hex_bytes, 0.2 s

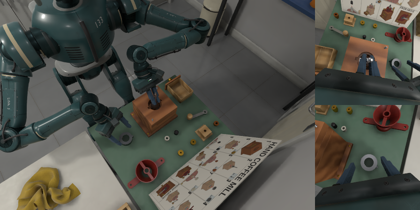R -110 790 292, 50 84 -22, -40 -1 -92, 76. L 23 702 408, 35 83 -44, -78 0 -62, 9. Base. Camera 849, 4 87 48, 100 -4 0

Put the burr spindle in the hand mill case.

8008008008008008004F27E580182A800800800FFF800800800
